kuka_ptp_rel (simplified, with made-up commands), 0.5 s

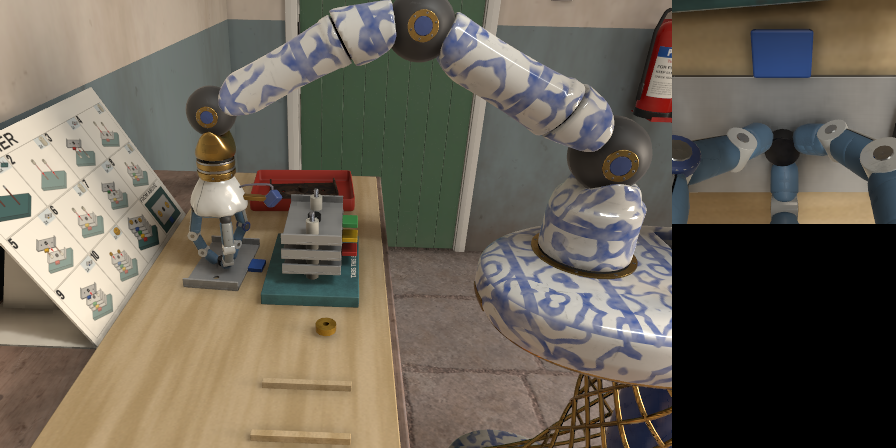R joints 5 54 8 66 -7 61 -53, 653 -11 30, 0 0 -100, 56 83 0, 16, tips 0 -17 146, 13 8 146, -14 9 146. Torso joints 526. Base. Camera 440 758 487, 3 -89 -45, -100 -4 2

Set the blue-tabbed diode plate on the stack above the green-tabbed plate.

PTP_REL {A1 0.16, A2 -3.47, A3 0.42, A4 -0.44, A5 0.17, A6 3.93, A7 -0.53}
GRIP(1.5)
SET_thumb({thumb_x 0.0, thumb_y -3.6, thumb_z 2.3})
SET_index({index_x 4.3, index_y 3.3, index_z 3.6})
SET_middle({middle_x -5.0, middle_y 1.9, middle_z 3.1})
